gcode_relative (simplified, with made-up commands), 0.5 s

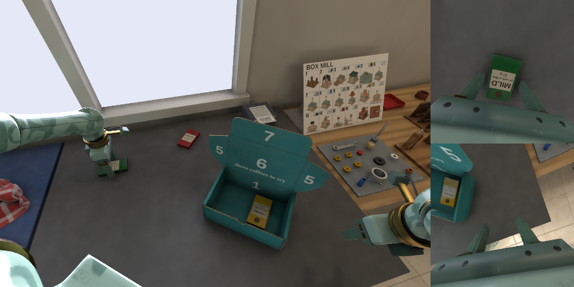R 432 -192 151, 24 12 -96, 50 -87 1, 57. L 403 577 23, 0 0 -100, -76 -65 0, 74. Base. Head 25 46. Camera 128 34 630, 63 29 -72, 42 -91 0

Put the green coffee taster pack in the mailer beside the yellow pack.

T2 G91 G1 X-0.6 Y0.0 Z-1.4 A0.1 B-0.3 C0.0 S58.9
